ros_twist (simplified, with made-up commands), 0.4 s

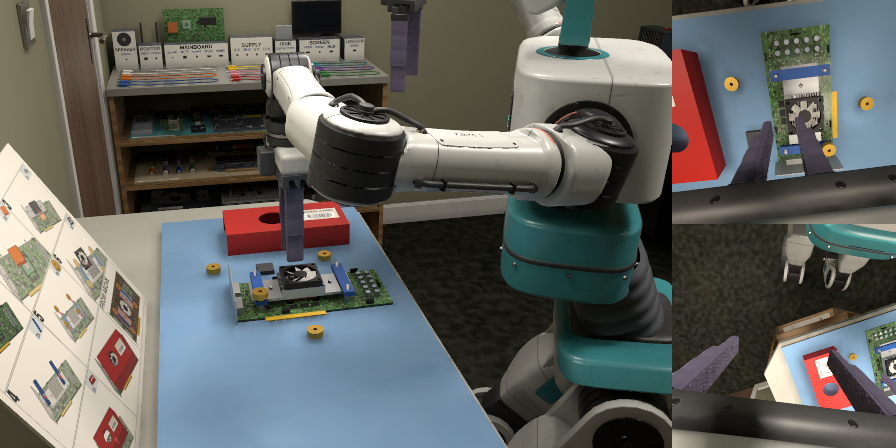R 339 -155 1126, 0 0 -100, 0 100 0, 128. L 443 183 932, 0 1 -100, -49 87 1, 32. Base. Camera 137 1061 1393, 24 -88 -41, -97 -26 0

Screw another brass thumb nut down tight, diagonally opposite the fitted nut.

right_twist: {linear: {x: 0.000, y: 0.000, z: 0.000}, angular: {x: 0.00, y: 0.00, z: 0.00}}
right_gripper: {position: 0.128}
left_twist: {linear: {x: -0.037, y: -0.167, z: 0.001}, angular: {x: 0.01, y: -0.01, z: 1.91}}
left_gripper: {position: 0.032}
cmd_vel: {linear: {x: 0.000, y: 0.000}, angular: {z: 0.000}}
